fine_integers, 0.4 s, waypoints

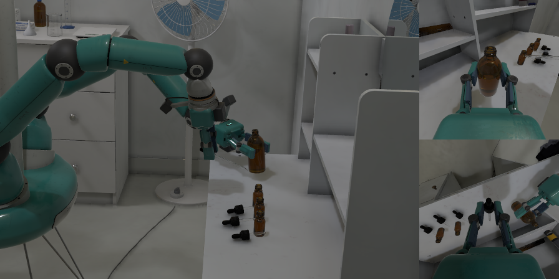R 607 -215 117, 16 25 -96, 20 94 28, 21. L 726 -105 85, 69 -71 -13, -72 -68 -9, 43. Camera 624 -1796 685, -1 95 -32, 100 2 3
60679,-21536,11665,3377,29644,4015,2068,72606,-10510,8470,18663,-8911,16977,4263

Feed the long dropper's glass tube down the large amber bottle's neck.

57676,-19944,16508,6581,30531,6678,47,68836,-11011,8634,18614,-8961,17036,3301
